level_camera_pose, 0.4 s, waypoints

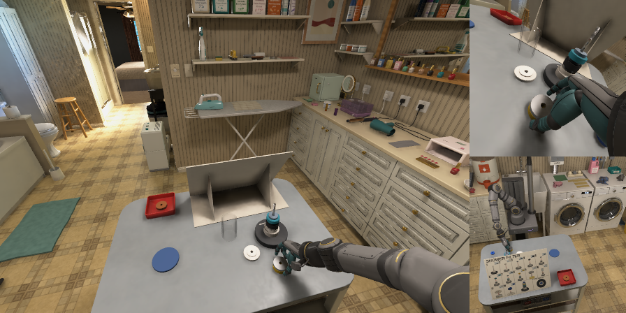R 152 652 413, -33 94 -7, -21 0 98, 40, tips 13 3 104, 12 75 105, 5 36 62. Base. Camera 1537, 0 51 86, 100 0 0
R538663353467594493479500598040t500500500i500500500m500500500 B500500500

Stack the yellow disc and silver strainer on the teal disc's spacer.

R538665353467594493479500598039t500502500i500499500
